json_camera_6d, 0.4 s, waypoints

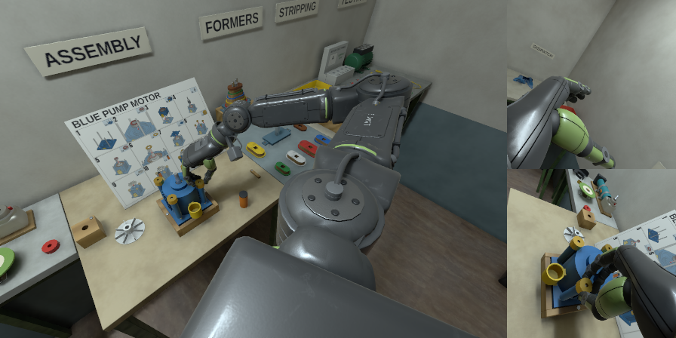R -150 31 625, -8 70 71, -98 5 -17, 10, tips 19 34 123, 25 65 125, 6 52 120, -10 43 56, -22 42 51. L -516 160 -136, -75 -35 56, 66 -29 70, 96, tips 15 12 123, 21 -106 124, 4 -106 125, -13 -107 122, -28 -104 102. Base. Head -65 45. Camera 1427, 0 -70 -71
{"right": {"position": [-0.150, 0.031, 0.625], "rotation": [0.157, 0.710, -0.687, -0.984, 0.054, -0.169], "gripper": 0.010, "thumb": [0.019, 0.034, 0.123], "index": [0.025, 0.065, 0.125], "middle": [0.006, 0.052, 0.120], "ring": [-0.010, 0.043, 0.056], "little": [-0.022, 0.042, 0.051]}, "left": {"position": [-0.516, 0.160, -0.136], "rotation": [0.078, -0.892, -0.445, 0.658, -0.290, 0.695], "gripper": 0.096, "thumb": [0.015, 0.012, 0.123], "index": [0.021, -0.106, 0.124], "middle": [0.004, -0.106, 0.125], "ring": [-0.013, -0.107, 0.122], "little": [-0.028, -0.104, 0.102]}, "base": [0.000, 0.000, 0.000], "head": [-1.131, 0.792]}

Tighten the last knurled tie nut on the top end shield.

{"right": {"position": [-0.150, 0.033, 0.621], "rotation": [0.161, 0.708, -0.688, -0.984, 0.057, -0.171], "gripper": 0.000, "thumb": [0.033, 0.079, 0.092], "index": [0.020, 0.035, 0.110], "middle": [0.004, 0.038, 0.110], "ring": [-0.010, 0.043, 0.056], "little": [-0.021, 0.041, 0.052]}, "left": {"position": [-0.515, 0.160, -0.136], "rotation": [0.078, -0.891, -0.447, 0.658, -0.291, 0.695], "gripper": 0.096, "thumb": [0.015, 0.012, 0.123], "index": [0.021, -0.106, 0.124], "middle": [0.004, -0.106, 0.125], "ring": [-0.013, -0.107, 0.122], "little": [-0.028, -0.104, 0.102]}, "base": [0.000, 0.000, 0.000], "head": [-1.131, 0.792]}
